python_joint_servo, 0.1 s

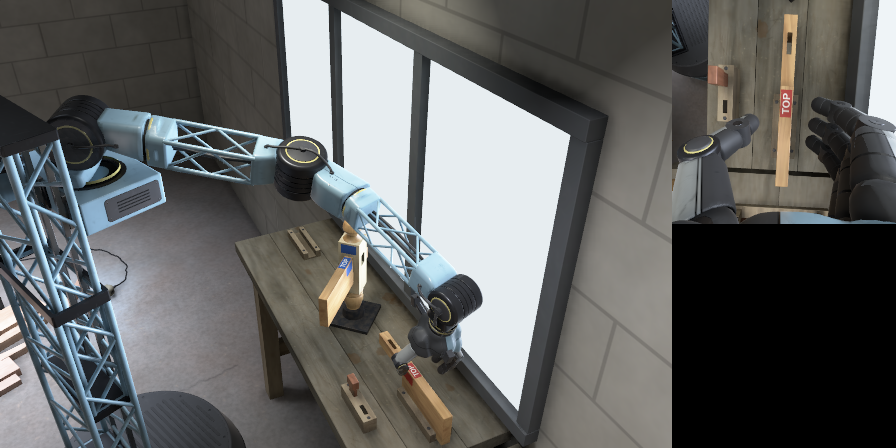R joints 44 99 -74 51 92 93 -74, 419 -714 155, 12 35 -93, 93 -37 -2, 67, tips 0 -46 176, 30 44 178, 0 44 178, -30 44 178. Torso joints 727. Camera -469 -1340 1221, 60 60 -54, 70 -72 -2
arm.servo_j([0.759, 1.732, -1.292, 0.895, 1.606, 1.616, -1.298])
arm.gripper.move(0.067)
arm.move_thumb(0.000, -0.046, 0.176)
arm.move_index(0.030, 0.044, 0.178)
arm.move_middle(0.000, 0.044, 0.178)
arm.move_ring(-0.030, 0.044, 0.178)
torso.move(0.727)

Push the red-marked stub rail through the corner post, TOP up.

arm.servo_j([0.773, 1.745, -1.278, 0.870, 1.610, 1.593, -1.292])
arm.gripper.move(0.068)
arm.move_thumb(0.000, -0.047, 0.176)
arm.move_middle(0.000, 0.045, 0.178)
